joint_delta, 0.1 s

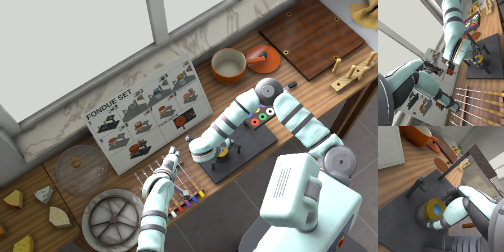R joints 111 36 -101 98 -123 127 -41, 455 -117 62, 2 -1 -100, -23 -97 0, 50, tips 13 6 105, 18 69 106, 4 68 105. L joints -42 143 66 109 138 -32 -1, 489 90 243, 11 -17 -98, -53 83 -20, 81, tips 13 10 103, 18 -89 104, 3 -90 105. Torso joints 186. Base. Camera 83 395 1558, 32 -31 -90, -76 -65 -5

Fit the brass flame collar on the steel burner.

R493497499499497495505485t500512499i500492499m500495499 B500500500
